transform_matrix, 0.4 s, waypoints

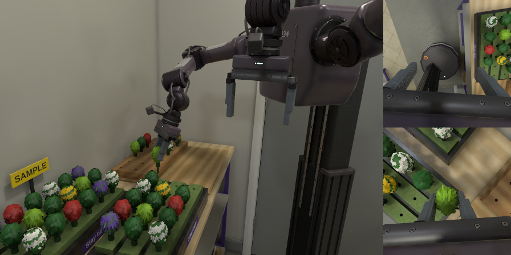R 486 -147 179, 37 9 -92, 23 -97 0, 36. L 332 259 417, 0 0 -100, 72 -70 0, 110. Base. Camera 616 760 546, -26 -93 -28, -96 26 2
right matrix: 0.898 0.234 0.374 0.486 0.218 -0.972 0.087 -0.147 0.384 0.004 -0.923 0.179; gripper: 0.036
left matrix: 0.695 0.719 0.000 0.332 0.719 -0.695 0.001 0.259 0.001 -0.001 -1.000 0.417; gripper: 0.110
base: 0.000 0.000 0.000

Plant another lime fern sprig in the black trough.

right matrix: 0.898 0.235 0.373 0.463 0.218 -0.972 0.087 -0.054 0.383 0.004 -0.924 0.165; gripper: 0.033
left matrix: 0.695 0.719 0.000 0.332 0.719 -0.695 0.001 0.260 0.001 -0.001 -1.000 0.416
